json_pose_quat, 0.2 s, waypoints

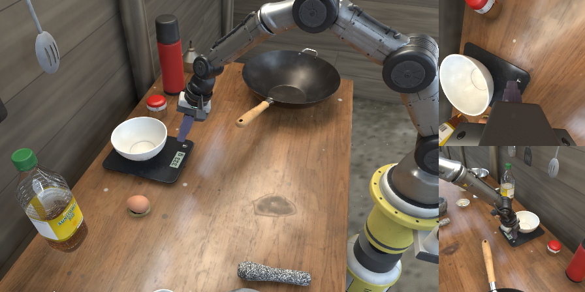R 580 -72 56, 32 10 -94, -89 -30 -34, 0. Camera 272 574 707, 21 -69 -70, -96 -29 0
{"arm": {"position": [0.580, -0.072, 0.056], "rotation": [0.140, -0.798, 0.577, -0.102], "gripper": 0.000}}

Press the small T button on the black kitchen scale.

{"arm": {"position": [0.580, -0.072, 0.037], "rotation": [0.140, -0.798, 0.577, -0.103]}}
